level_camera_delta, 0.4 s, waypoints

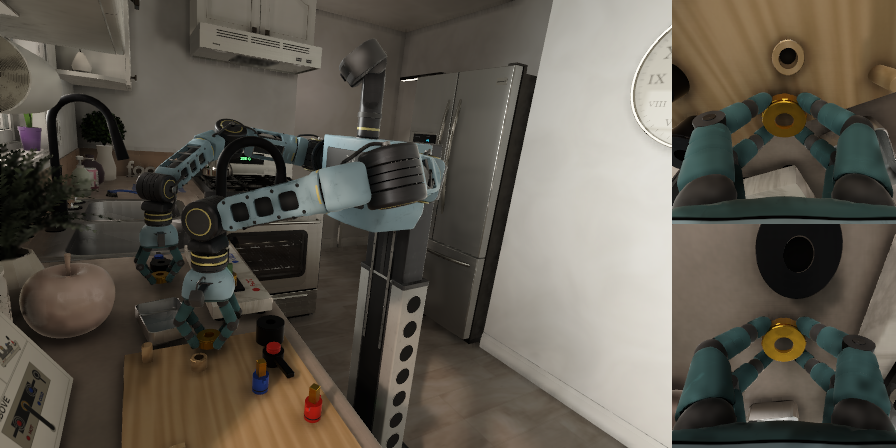R -402 382 852, 0 100 1, 86 0 51, 22, tips 19 -19 130, 19 19 130, -19 18 130, -19 -18 130. L -195 376 594, 0 100 1, -100 0 -8, 22, tips 19 19 130, 19 -19 130, -19 -17 130, -19 18 130. Base. Camera 412, 2 24 97, 100 -9 0

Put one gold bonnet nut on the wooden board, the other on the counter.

R499515500500503501485t499515494i500474488m500474487r500527487 L500512499499501501485t499485494i500526487m500523488r500474487 B500500500
